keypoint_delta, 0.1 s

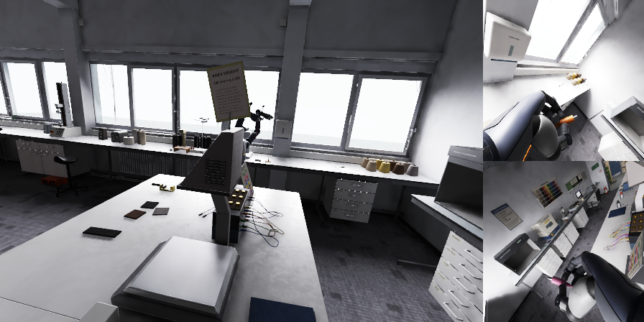R 226 89 2109, 90 38 19, 16 10 -98, 2, tips 18 34 106, 19 57 108, 7 44 64, -10 43 57, -22 41 52. L 436 89 2824, 67 38 -64, -66 -10 -75, 2, tips 18 -34 106, 19 -57 108, 7 -45 63, -10 -43 56, -22 -42 51. Base. Camera 761, 2 25 97, 100 -7 0

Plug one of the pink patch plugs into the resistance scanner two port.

R499500500501500496500499505t500504498i500496497m500500500r500500499l500500500 L499500500504500504498499497t500496498i501505497m500500500r500500500l500500500 B504500499
